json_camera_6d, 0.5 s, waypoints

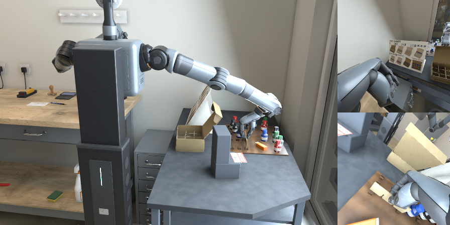R 414 126 1657, 0 94 33, -99 -5 12, 0, tips 17 39 124, 24 55 125, 6 55 125, -13 40 66. L -189 -283 1811, 14 99 4, -74 13 -66, 0, tips 24 -44 80, 23 -47 124, 6 -44 75, -13 -40 67. Base. Camera 723, 0 -94 -33
{"right": {"position": [0.414, 0.126, 1.657], "rotation": [-0.129, 0.326, -0.936, -0.992, -0.046, 0.120], "gripper": 0.000, "thumb": [0.017, 0.039, 0.124], "index": [0.024, 0.055, 0.125], "middle": [0.006, 0.055, 0.125], "ring": [-0.013, 0.040, 0.066]}, "left": {"position": [-0.189, -0.283, 1.811], "rotation": [0.659, -0.063, -0.749, -0.739, 0.129, -0.661], "gripper": 0.000, "thumb": [0.024, -0.044, 0.080], "index": [0.023, -0.047, 0.124], "middle": [0.006, -0.044, 0.075], "ring": [-0.013, -0.040, 0.067]}, "base": [0.000, 0.000, 0.000]}

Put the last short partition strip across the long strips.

{"right": {"position": [0.388, 0.004, 1.656], "rotation": [-0.019, 0.329, -0.944, -1.000, -0.006, 0.018], "gripper": 0.000, "thumb": [0.018, 0.047, 0.122], "index": [0.024, 0.051, 0.124], "middle": [0.006, 0.052, 0.124], "ring": [-0.013, 0.040, 0.060]}, "left": {"position": [-0.189, -0.283, 1.810], "rotation": [0.662, -0.073, -0.746, -0.736, 0.127, -0.665], "gripper": 0.000, "thumb": [0.024, -0.044, 0.080], "index": [0.023, -0.048, 0.124], "middle": [0.006, -0.044, 0.075], "ring": [-0.013, -0.040, 0.067]}, "base": [0.000, 0.000, -0.001]}
